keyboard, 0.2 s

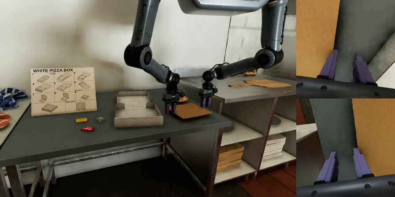R 397 425 1157, 0 100 0, -90 0 -43, 34. L 145 426 1036, 0 100 -1, -90 -1 -43, 35. Base. Camera 461, 1 31 95, 100 -2 0

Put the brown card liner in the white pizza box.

R> r11 L> r11
